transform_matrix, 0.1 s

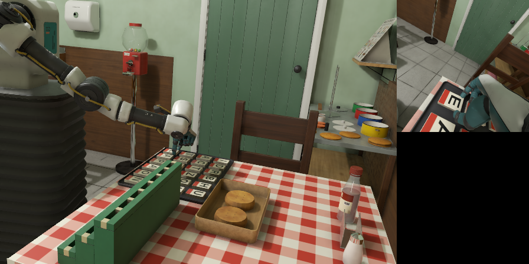R 537 91 22, -19 7 -98, 23 97 2, 18, tips 16 23 124, 15 68 125, 6 44 71, -10 40 63, -21 39 57. Base. Camera 722 -1199 498, -8 95 -29, 99 10 7
matrix: -0.955 0.229 -0.191 0.537 0.220 0.973 0.067 0.091 0.201 0.022 -0.979 0.022; gripper: 0.018; thumb: 0.016 0.023 0.124; index: 0.015 0.068 0.125; middle: 0.006 0.044 0.071; ring: -0.010 0.040 0.063; little: -0.021 0.039 0.057
base: 0.000 0.000 0.000

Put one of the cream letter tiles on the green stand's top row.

matrix: -0.961 0.228 -0.156 0.546 0.220 0.973 0.066 0.076 0.167 0.030 -0.986 0.041; gripper: 0.004; thumb: 0.017 0.035 0.122; index: 0.016 0.058 0.123; middle: 0.006 0.044 0.069; ring: -0.010 0.040 0.060; little: -0.020 0.040 0.055
